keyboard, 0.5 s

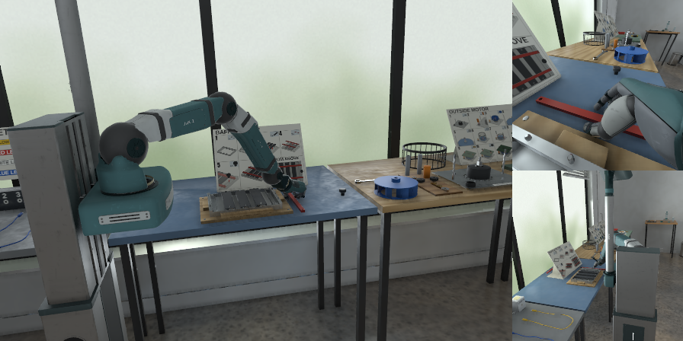R 122 559 1520, -11 78 62, 99 0 17, 19, tips 16 23 124, 16 70 125, 6 44 75. Base. Camera 573, -2 27 96, 100 6 0

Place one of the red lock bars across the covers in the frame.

> x9 thumb 0 6 0 index -1 -6 0
